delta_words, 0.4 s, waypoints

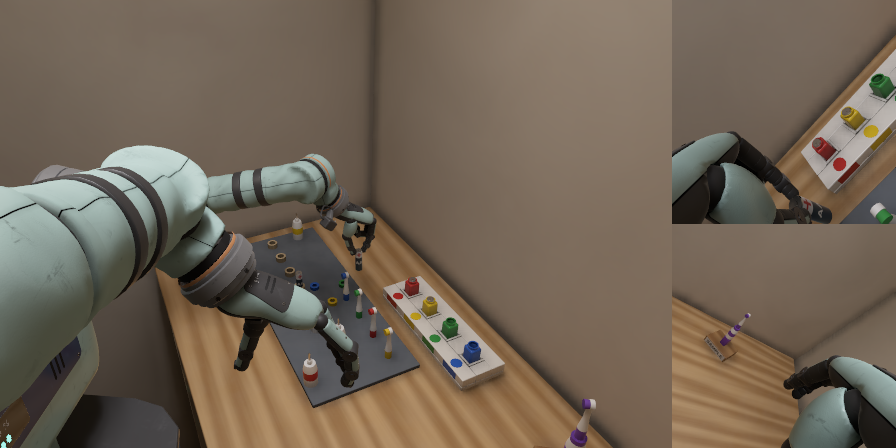R -45 381 350, 0 100 0, 99 0 -10, 81, tips 13 -10 103, 18 89 104, 3 90 105. L 37 632 889, -1 100 1, -90 -1 -43, 4, tips 13 -26 104, 14 -48 105, 6 -37 53. Base. Camera 1586, -1 54 84, 100 2 0

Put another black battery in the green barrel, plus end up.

R right 0 L right 85 down 3 near 57 cw 10 tipright 1 close 4t501490497i501509497m500500500 B500500500
